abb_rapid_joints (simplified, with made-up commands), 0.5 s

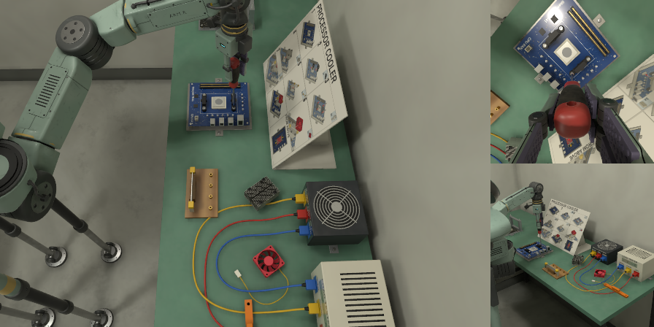R joints -75 106 80 70 -102 -105 46, 694 370 991, 1 -1 -100, 69 72 0, 31. Torso joints 610. Camera 668 -338 1745, 5 48 -87, 100 -4 3
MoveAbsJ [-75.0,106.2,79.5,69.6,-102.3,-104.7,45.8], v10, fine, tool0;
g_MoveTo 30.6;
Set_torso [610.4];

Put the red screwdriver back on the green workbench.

MoveAbsJ [-74.8,106.9,78.1,69.4,-102.5,-106.1,48.9], v20, fine, tool0;
g_MoveTo 22.5;
